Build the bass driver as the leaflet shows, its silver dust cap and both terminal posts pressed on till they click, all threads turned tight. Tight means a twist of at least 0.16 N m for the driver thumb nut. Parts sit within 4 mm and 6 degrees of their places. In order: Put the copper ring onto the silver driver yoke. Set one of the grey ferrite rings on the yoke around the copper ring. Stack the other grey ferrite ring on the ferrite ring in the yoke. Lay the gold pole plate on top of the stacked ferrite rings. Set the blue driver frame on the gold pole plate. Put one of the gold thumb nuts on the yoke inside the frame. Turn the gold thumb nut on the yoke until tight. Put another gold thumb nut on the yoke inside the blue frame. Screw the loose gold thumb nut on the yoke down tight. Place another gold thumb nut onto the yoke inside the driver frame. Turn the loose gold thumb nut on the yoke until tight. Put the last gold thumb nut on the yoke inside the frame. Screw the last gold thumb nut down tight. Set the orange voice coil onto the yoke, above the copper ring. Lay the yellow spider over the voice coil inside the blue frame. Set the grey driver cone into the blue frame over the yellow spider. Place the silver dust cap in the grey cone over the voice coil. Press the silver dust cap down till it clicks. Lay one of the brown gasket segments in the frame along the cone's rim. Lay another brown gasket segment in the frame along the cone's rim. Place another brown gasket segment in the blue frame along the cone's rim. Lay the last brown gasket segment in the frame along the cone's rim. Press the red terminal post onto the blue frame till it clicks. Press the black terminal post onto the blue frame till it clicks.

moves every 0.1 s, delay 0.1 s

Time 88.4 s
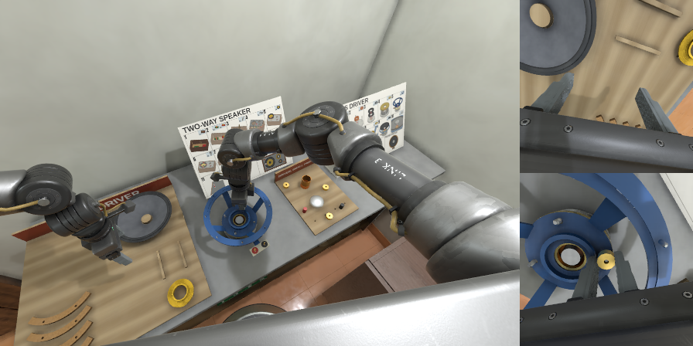C552 R485675349501600500516500599024e534574332 L400660305500600500555500416088e356559279

R500498500500562500500
R500498500500563500500
R500498500500563500500
R500498500500562500500e503509498
R500498500501562500500
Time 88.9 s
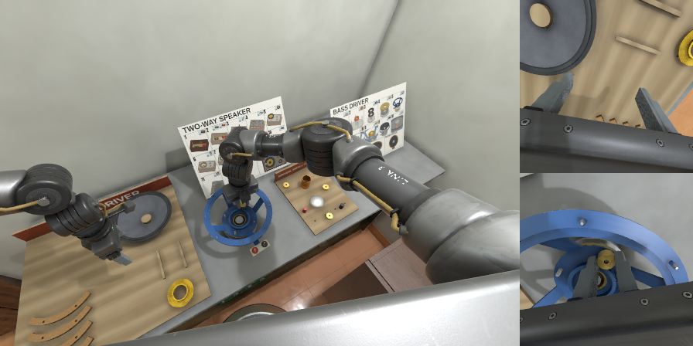C552 R485675349500600500593500536024e537582331 L400660305500600500555500416088e356559279

R500498500501563500500e501502500
R500498500500563500500e500498500
R500498500500562500500e500498500
R500498500500562500500e500499500
R500498500501562500500e500498501
